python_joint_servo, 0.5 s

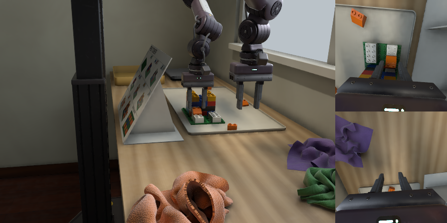R joints 59 73 -94 107 -60 -18 31, 355 -348 136, 0 0 -100, -100 3 0, 40. L joints 59 -4 -113 81 -64 -27 83, 273 -81 63, 0 0 -100, -100 3 0, 40. Torso joints 868. Base. Camera -34 -1217 394, 16 94 -29, 99 -17 1
right.servo_j([1.028, 1.274, -1.635, 1.860, -1.044, -0.309, 0.539])
right.gripper.move(0.040)
left.servo_j([1.029, -0.077, -1.978, 1.407, -1.125, -0.480, 1.454])
left.gripper.move(0.040)
torso.move(0.868)
base.move(0.000, 0.000, 0.000)

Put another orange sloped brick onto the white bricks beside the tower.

right.servo_j([1.028, 1.272, -1.635, 1.860, -1.044, -0.309, 0.540])
left.servo_j([1.150, 0.038, -1.887, 1.559, -1.231, -0.421, 1.522])
left.gripper.move(0.045)
